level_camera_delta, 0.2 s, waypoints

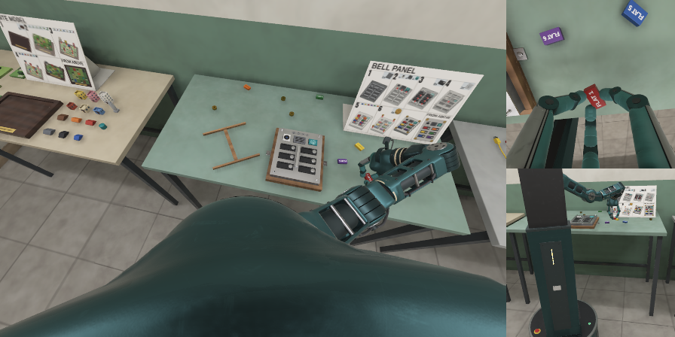R 438 636 299, 3 100 0, 67 -2 -74, 22, tips 0 -17 153, 21 12 153, -14 8 153. Base. Head -7 62. Camera 1572, 0 88 47, 100 0 0

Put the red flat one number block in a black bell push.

R487503539502454487485t500502499i487492494m503498499 B500500500
